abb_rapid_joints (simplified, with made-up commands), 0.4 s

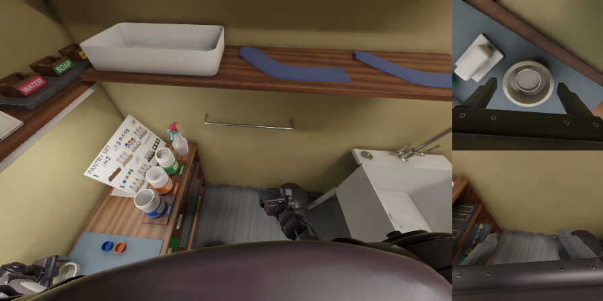R joints -13 63 -62 121 48 -34 42, 362 -238 986, 78 0 -62, 0 -100 0, 104. L joints 1 22 74 49 -14 -70 41, 174 674 829, 0 0 -100, 97 22 0, 100. Torso joints 946. Base. Head -7 53. Camera 126 -8 1650, 60 -7 -80, -12 -99 0
T_ROB_R: MoveAbsJ [-13.5,62.6,-61.6,120.6,48.2,-33.5,41.9], v10, fine, tool0;
T_ROB_R: g_MoveTo 103.8;
T_ROB_L: MoveAbsJ [1.2,22.3,74.0,48.8,-14.5,-70.2,41.4], v10, fine, tool0;
T_ROB_L: g_MoveTo 99.9;
Set_torso [946.5];
Set_base [0.0,0.0,0.0];
Set_head [-6.9,52.6];

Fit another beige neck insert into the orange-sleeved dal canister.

T_ROB_L: g_MoveTo 82.9;
Set_base [-0.1,0.0,0.0];
